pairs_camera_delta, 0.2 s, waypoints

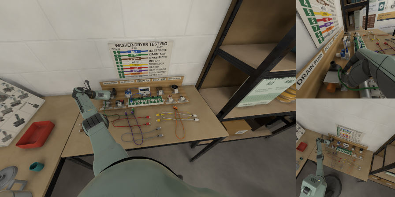R -353 -39 914, 1 3 100, 100 7 -2, 1, tips 19 43 148, 21 71 150, 8 54 76, -14 51 68. Base. Head -17 46. Camera 1517, 0 -70 -72

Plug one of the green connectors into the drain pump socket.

position x=+0 y=+1 z=+1 rotation rx=-0.6 ry=+0.0 rz=-0.1 grip=-1 thumb thumb_x=+3 thumb_y=+23 thumb_z=-8 index index_x=+4 index_y=-22 index_z=-9 middle middle_x=+0 middle_y=+0 middle_z=+0 ring ring_x=+0 ring_y=+0 ring_z=+0 | base forward=+0 left=+0 turn_left=+0.0
